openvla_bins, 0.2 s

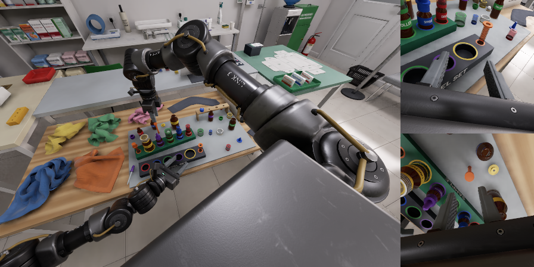R -236 -86 697, -4 64 77, 0 -77 64, 35. L -94 132 616, 49 -44 76, 86 40 -33, 57. Base. Head -36 51. Camera 638, 0 -63 -78

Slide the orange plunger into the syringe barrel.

120 133 139 130 132 126 80 128 128 128 128 128 128 131 128 128 128 128 128
